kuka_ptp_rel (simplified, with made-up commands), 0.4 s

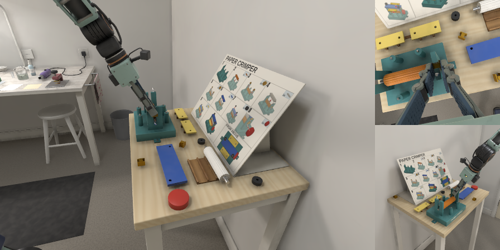R joints -17 46 24 96 -67 34 -94, 593 295 115, 46 0 -89, -1 -100 0, 16. Torso joints 391. Base. Camera 536 -332 399, 25 84 -49, 96 -28 2

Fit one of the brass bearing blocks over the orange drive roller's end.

PTP_REL {A1 -0.67, A2 0.96, A3 -0.91, A4 -0.07, A5 -1.14, A6 -0.81, A7 1.37}
GRIP(10.6)
